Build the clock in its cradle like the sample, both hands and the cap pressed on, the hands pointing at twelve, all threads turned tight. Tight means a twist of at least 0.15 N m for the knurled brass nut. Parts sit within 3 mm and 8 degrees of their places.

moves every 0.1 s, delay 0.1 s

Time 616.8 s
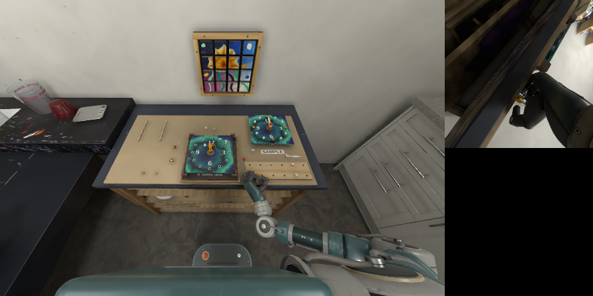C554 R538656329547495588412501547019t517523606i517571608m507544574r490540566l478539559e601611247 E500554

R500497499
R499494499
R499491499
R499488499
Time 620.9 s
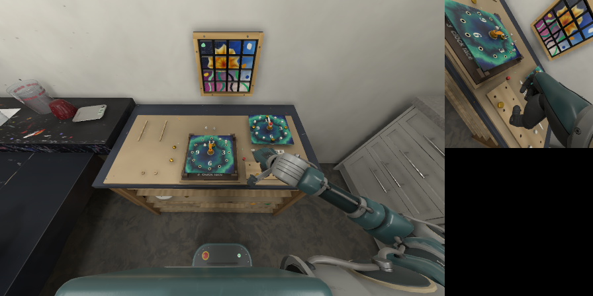C554 R537640327513599508466497594019t517523606i517571608m507544574r490540566l478539559e608600254 E500554

R499501496495505508500
R499500498497504506500
R499500498499502504500
hold
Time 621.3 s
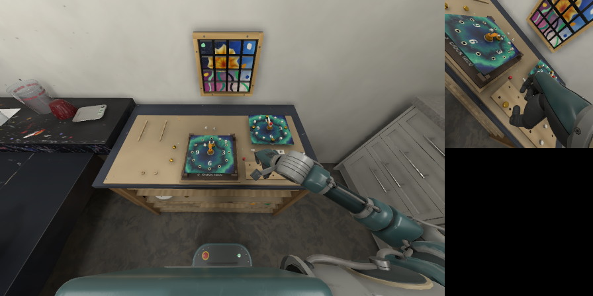C554 R537641326501600501474500597019t517523606i517571608m507544574r490540566l478539559e610598252 E500554

R499499499500500500500
R499499499
hold
hold
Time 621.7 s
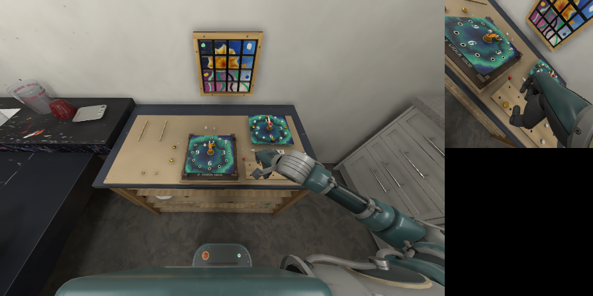C554 R537640326500600501474499597019t517523606i517571608m507544574r490540566l478539559e610598252 E500554

hold
Rt500500501i500501502m500500501
Rt501495509i500508511m499500512
Rt502483516i501521517m498514535
Rt499472515i505529513m499537546
Rt500472507i505521505m501557535
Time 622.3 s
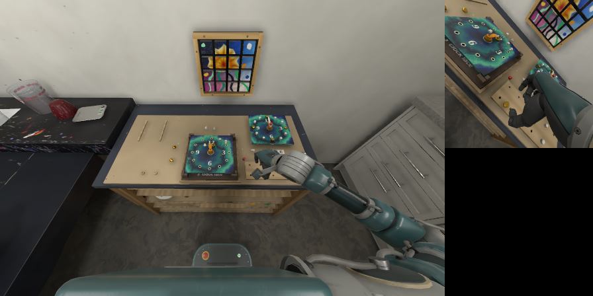C554 R537640326500600501474499597055t518506623i518594625m505558611r490540566l478539559e610598252 E500554

Rt498482501i505509500m502541516
Rt498492499i503504499m501526502
Rm500511499
hold
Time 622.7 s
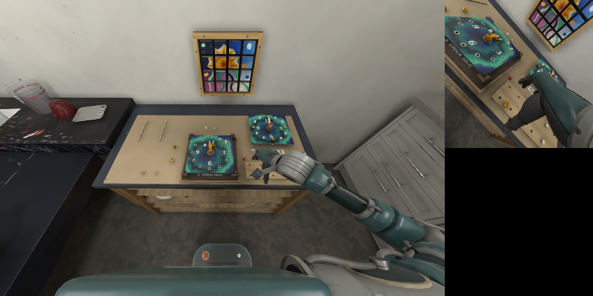C554 R537640326500600501474499597096t516488623i523605625m506603626r490540566l478539559e610598252 E500554

R499501499t499505501i500493501m500494499
R499502499500502500500t499511501i500488501m500489499
R499503499500503500500t500514501i500488500m500488500
R499504499500503500500t500513500i500489499m500488500
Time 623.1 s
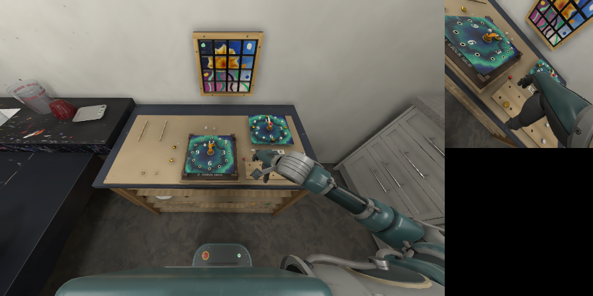C554 R537641326500600500476499597081t515498624i523593625m506595625r490540566l478539559e609599252 E500554

R499505499500503500500t500512500i500488500m500488500
R499505499500504500500t500513500i500487500m500488500
R499505500500504499500t500513500i500487500m500488500
R499505499500505500500t500511500i500488500m500488500
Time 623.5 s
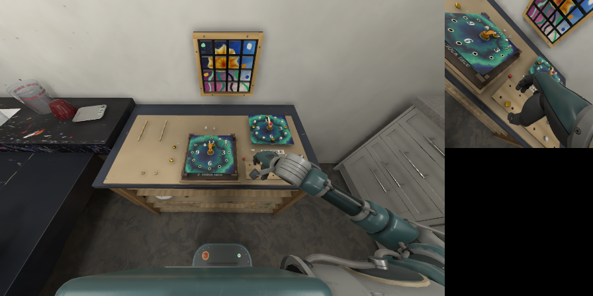C554 R537643326500600500481500598053t515512624i523579625m506582625r490540566l478539559e608601251 E500554

R499506499500505500500t500509500i500495500m500493500
R500506499500505500500t500502500i500496500m500495500
R500506500500504500500t500503500m500497500
R499505500500504500500t500501500m500499500e498502500
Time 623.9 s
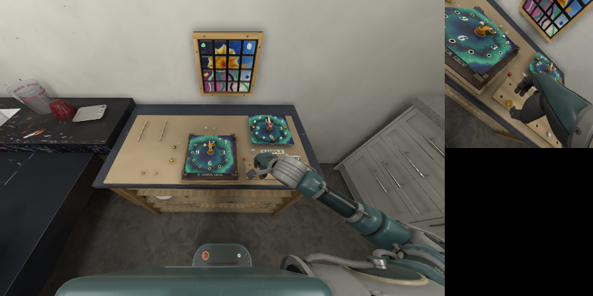C554 R537646326500600500487500599035t515521624i523571625m506571625r490540566l478539559e607603251 E500554

R498505499500505500500t500507498i500497499m500497499r500500498l501500499e498502500
R498505499500504499500t500501500i501500500m500499500r500500501l501500500e497504500
R499505499500504499500t500505500i500498500m500498500r500500499l500500499
R500505499500504500500t500498501i500501501m500501501r500500501l500500501
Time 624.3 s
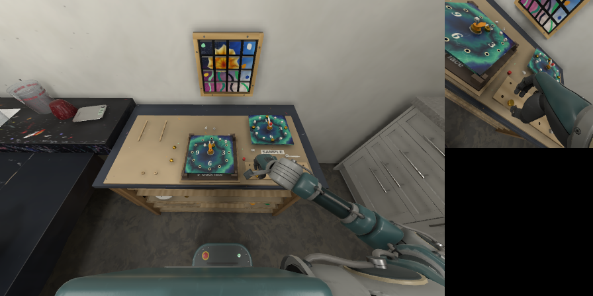C554 R537649326500600500494500600028t515525624i524569625m506569625r490540566l479539559e605606251 E500554

R499504499501503500500
R499504499501503500500
R499503499500503500500
R499503499
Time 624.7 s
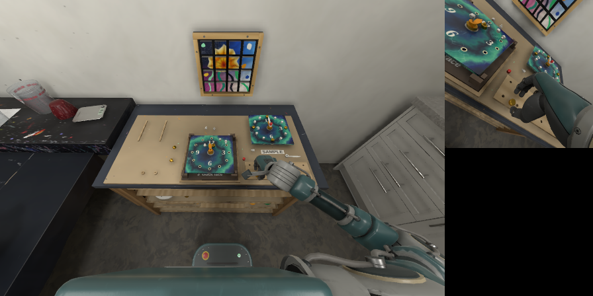C554 R537650326500600500499500600030t515524624i524569626m506570626r490540566l479539560e604608250 E500554

R499502500500502500500
hold
R499499499
hold
